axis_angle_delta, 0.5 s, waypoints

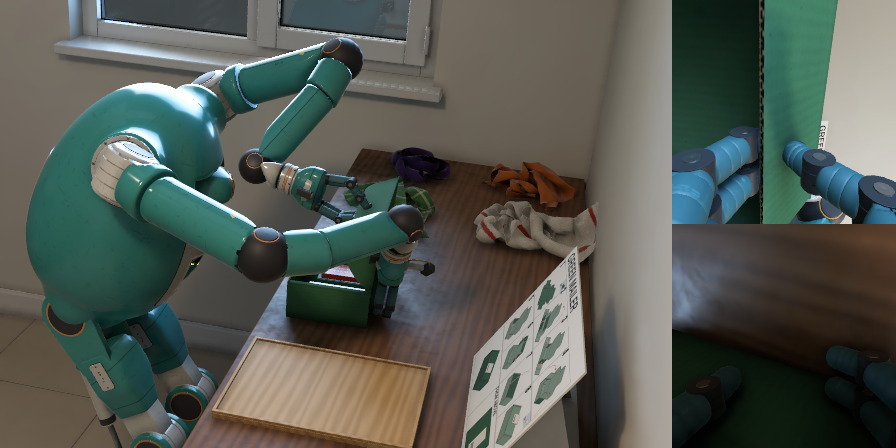R 531 -37 861, -18 40 -90, 15 -89 -43, 56, tips 0 -38 145, 12 36 146, -12 36 146. L 474 -15 1039, 98 -4 -22, 22 1 98, 0, tips 0 8 144, 12 -7 147, -12 -7 148. Base. Camera 771 -1723 1787, -18 89 -41, 97 23 7

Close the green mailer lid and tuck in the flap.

right position: 0.0 0.0 0.0; gripper: 5.6; thumb: 0.0 0.0 0.0; index: 0.0 0.1 0.0; middle: 0.0 0.0 0.0
left position: -1.3 0.1 3.8; rotation: -0.04 1.00 0.02 30.1; gripper: 0.6; thumb: 0.0 0.5 0.0; index: 0.0 -0.4 0.0; middle: 0.0 -0.4 -0.1
base: 0.0 0.0 0.0
